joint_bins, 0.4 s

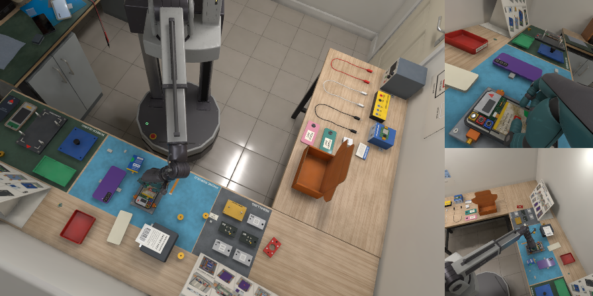R joints -6 73 192 -40 -80 136, 721 -64 48, 32 -11 -94, -40 -92 -3, 8, tips 17 29 104, 18 67 105, 6 36 86, -9 32 78, -18 32 70. Torso joints 710. Base. Camera 1043 123 1272, -40 10 -91, 0 99 11

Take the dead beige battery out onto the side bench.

128 125 131 128 130 130 77 127 121 130 127 136 130 128 128 128 128 128 128 128 128 128 128 128 128 128
